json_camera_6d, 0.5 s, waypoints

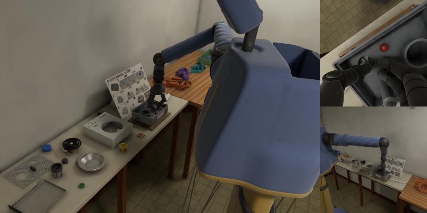R -26 1 2004, -7 85 52, -91 16 -38, 12, tips 0 -16 173, 15 19 178, -15 19 179. Base. Camera 1108, 8 -86 -51
{"arm": {"position": [-0.026, 0.001, 2.004], "rotation": [0.407, 0.503, -0.762, -0.911, 0.162, -0.379], "gripper": 0.012, "thumb": [0.000, -0.016, 0.173], "index": [0.015, 0.019, 0.178], "middle": [-0.015, 0.019, 0.179]}, "base": [0.000, 0.000, 0.000]}

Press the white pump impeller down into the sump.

{"arm": {"position": [-0.028, -0.018, 1.992], "rotation": [0.409, 0.499, -0.764, -0.909, 0.149, -0.389], "gripper": 0.025, "thumb": [0.000, -0.029, 0.181], "index": [0.015, 0.020, 0.178], "middle": [-0.015, 0.020, 0.178]}, "base": [0.000, 0.000, 0.001]}
